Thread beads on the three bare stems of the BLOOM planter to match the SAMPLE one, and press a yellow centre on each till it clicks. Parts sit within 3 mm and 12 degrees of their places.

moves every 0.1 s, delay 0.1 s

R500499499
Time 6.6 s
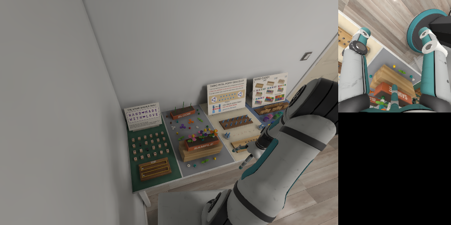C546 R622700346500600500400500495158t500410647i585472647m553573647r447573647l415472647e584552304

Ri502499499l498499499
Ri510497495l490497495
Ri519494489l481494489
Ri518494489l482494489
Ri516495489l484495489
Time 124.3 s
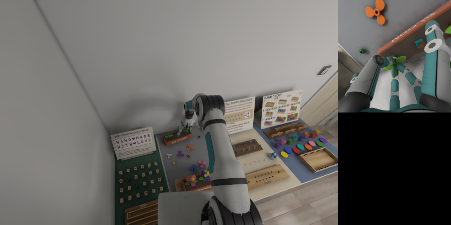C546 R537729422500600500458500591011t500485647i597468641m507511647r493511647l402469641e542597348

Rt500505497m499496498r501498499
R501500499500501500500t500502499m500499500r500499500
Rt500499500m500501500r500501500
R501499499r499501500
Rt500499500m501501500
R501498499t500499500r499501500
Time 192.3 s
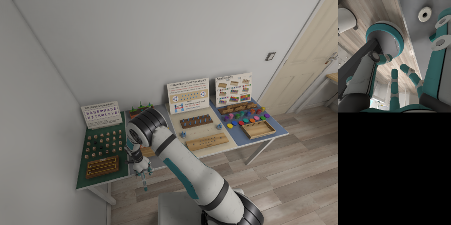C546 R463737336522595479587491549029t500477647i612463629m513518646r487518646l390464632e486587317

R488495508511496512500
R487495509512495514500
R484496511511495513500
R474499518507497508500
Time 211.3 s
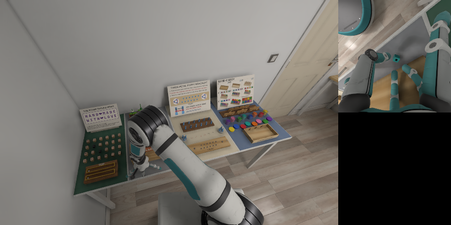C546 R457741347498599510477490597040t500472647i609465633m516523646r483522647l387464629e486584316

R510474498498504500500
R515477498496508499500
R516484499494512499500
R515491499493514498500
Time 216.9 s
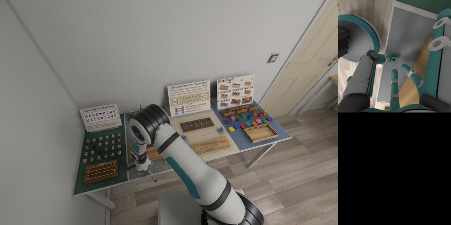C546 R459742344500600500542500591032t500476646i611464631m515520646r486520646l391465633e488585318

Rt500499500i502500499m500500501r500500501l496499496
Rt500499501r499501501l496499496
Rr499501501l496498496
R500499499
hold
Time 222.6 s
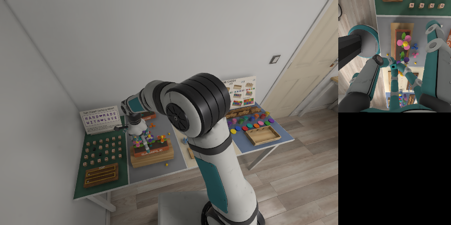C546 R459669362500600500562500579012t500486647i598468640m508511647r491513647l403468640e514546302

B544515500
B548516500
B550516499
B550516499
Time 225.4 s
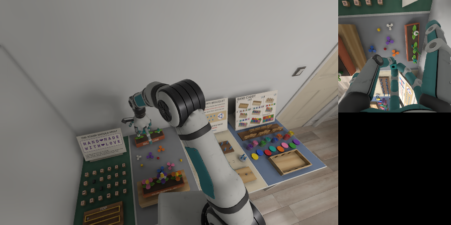C546 R461684385500600499566501575012t500486647i598468640m507511647r491512647l403468640e509562317

R503530543501503500500
R503530541501503500500
R503526530
R502521518502501501500
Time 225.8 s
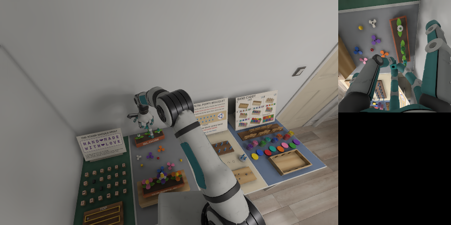C546 R462699406501600499570500572012t500486647i598468640m507511647r491512647l403468640e506584332

R501511508502501501500
hold
hold
hold
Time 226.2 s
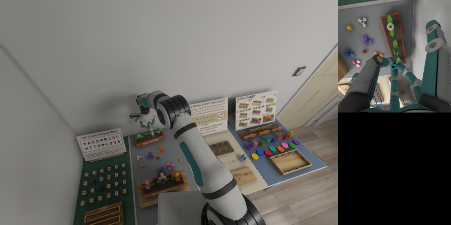C546 R462703410500600500570500571012t500486647i598468640m507511647r491512647l403468640e506587334

hold
R497501503
R495504506
R496506504
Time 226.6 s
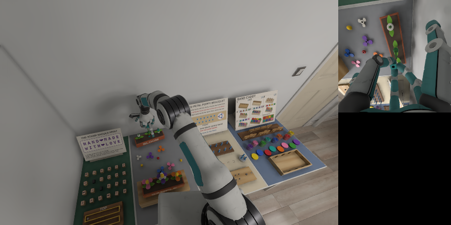C546 R461704411500600500570500571012t500486647i598468640m507511647r491512647l403468640e505590335

R499506501
R501507499m499499498r504494496
R502508499
R501510499
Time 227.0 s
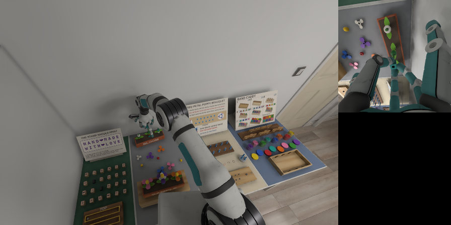C546 R460707412500600500570500571012t500486647i598468640m508511646r491512647l403468640e505593335

R501513499
R501519499
R501522499
R501517499
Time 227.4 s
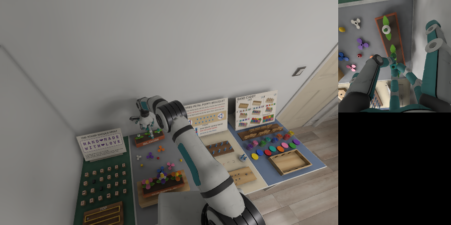C546 R460715412500600500570500571012t500486647i598468640m508511646r491512647l403468640e504599337

R501508499
hold
hold
R501499499
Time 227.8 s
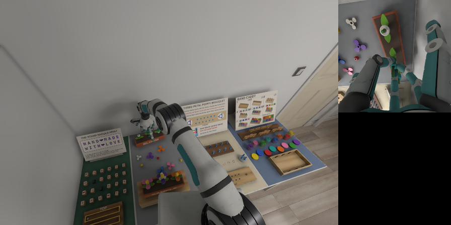C546 R460719412500600500570500571012t500486647i598468640m508511646r491512647l403468640e504600337

hold
Rt500503498m499500500r503496497
R501499499t500501499r501499499
R501500499t500499500m500501500r500501500
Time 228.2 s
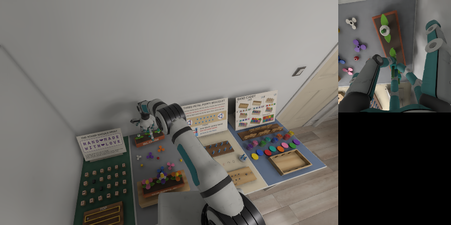C546 R460719412500600500570500571013t500486647i598468640m508511646r491512647l403468640e504600337

R501499499
Rt500499500m501501500r499500500
Rt500499500m501501500r499501500
Rt500497500m502503500r498502500
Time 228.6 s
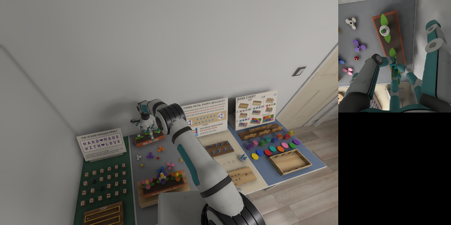C546 R460719412500600500570500571015t500484647i598468640m508512646r490514647l403468640e504601337

Rt500495500i505498497m503505500r497504500l495498497
Ri510497493l491497494
Ri511496492m502503501l488496492
R501497499i509497493l490497493
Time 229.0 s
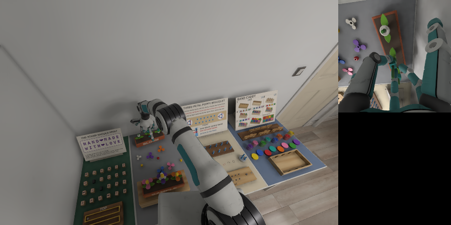C546 R460719412500600500570500571024t500480647i603467638m511516646r488517647l398467638e504600337

R501490499i506498495m501501501l493498495
R501482499i503499497
R501471499l498500498
R502464497
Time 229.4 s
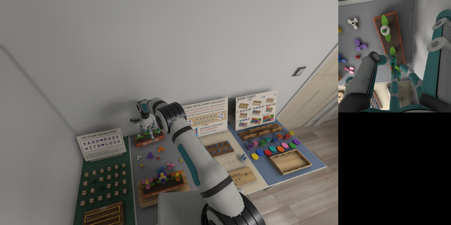C546 R460715412500600501570500571026t500479647i611464631m512517647r487518647l389464631e504598336

R503468488499496500500
R503477480499493500500
R503487479500494500500
R504494482500497500500
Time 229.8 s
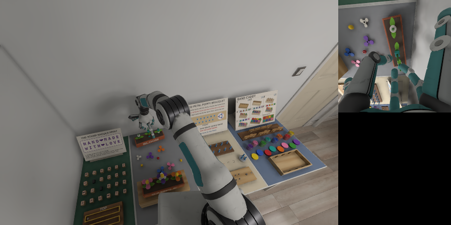C546 R461702406500600500566500575027t500479647i612463629m512517647r487518647l387464629e506583331

R503498489
hold
hold
Rt500499500
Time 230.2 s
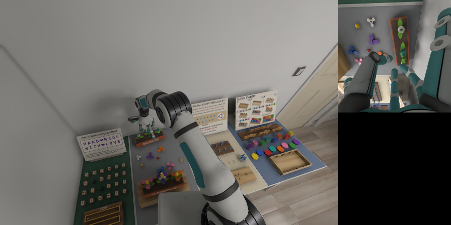C546 R461701403500600500564500576027t500479647i612463629m512517647r487518647l387464629e506581330

Rt500490503m506508503r495508503
Rt500469507m519526507r482526506
Rt500451505m531542504r471541504
Rt500446497m533545497r467545497
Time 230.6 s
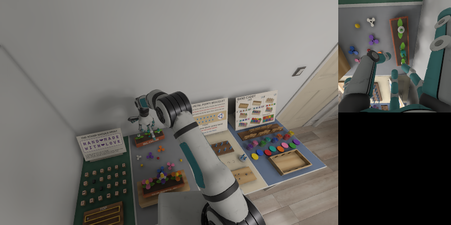C546 R461701403500600500565500576065t500458653i612463629m523532652r477533652l387464629e506581330

Rt500462493m524533493r476533493
Rt500478494
Rt500491497
hold
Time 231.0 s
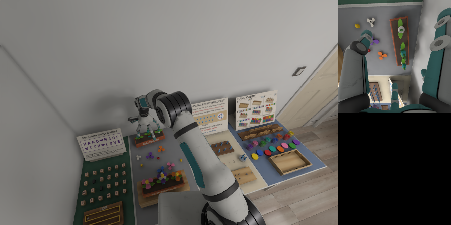C546 R461701403500600500565500576158t500410647i612463629m552571647r449571647l387464629e506581330

Rt500506500m500500499r500499500
R501500497500499500500t500512500m497496500r503496500
R502502495500498500500t500513500m495493500r505493500
R502503495500498500500t500510500m494492500r506492500
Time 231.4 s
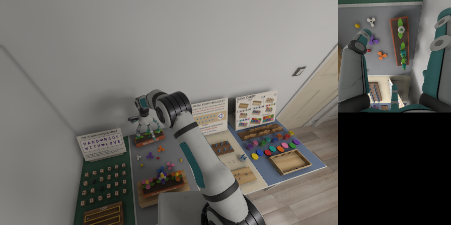C546 R461702402500600500564500577152t500418647i612463629m550570647r450569647l387464629e506581330

R501502495500498500500t500507500m494492500r506492500
R501503495500498500500t500505500m494492500r506492500
R502503495500498500500t500504500m494492500r506491500
R502503494500498500500t500504500m494491500r506491500
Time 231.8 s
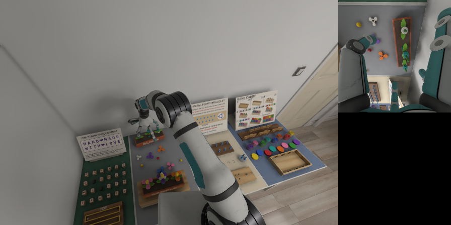C546 R462704400500600500561500579129t500428647i612463629m543559647r457559647l387464629e505581330

R502502494500498500500t500506500m494491500r506491500
R502504493500497500500t500507500m494491500r506491500
R502506492500497500500t500507500m493491500r507491500
R502507492501497500500t500507500m493491500r507491500
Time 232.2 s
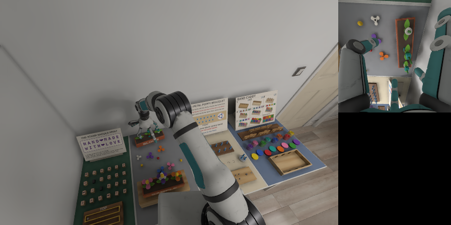C546 R462705398500600499559500581110t500434647i612463629m537550647r464550647l387464629e505580330

R502507492501496500500t500508500m493491500r507491500
R502507491500496500500t500508499m493491499r507491498
R502508491499497500500t500508499m493490495r507490494
R503507491500497501500t500508500m493490491r507490491
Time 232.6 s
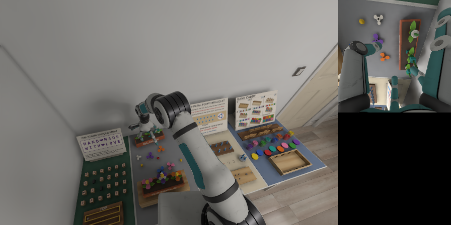C546 R462709395501600500554500584086t500443647i612463629m528539647r472539647l387464629e504580329

R503507491500496501500t500510500m494491489r506491489
R502507492500496500500t500511497m497496494r503496494
R502508492500496500500t500511493m497496495r502497495
R502508491500496500500t500511489m498497496
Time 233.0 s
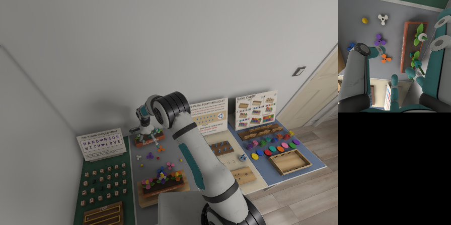C546 R463713391500600500549500587058t500457645i612463629m520528636r480527635l387464629e504580329

R502508491500496500500t500509490m500500499r500501500
R502508492500497500500t500507497i499500501m498497497r503496497l501500501
R502508492500497500500t500497502i501500500m500500499r501499499l500499500
R502507492500496500500t500499499
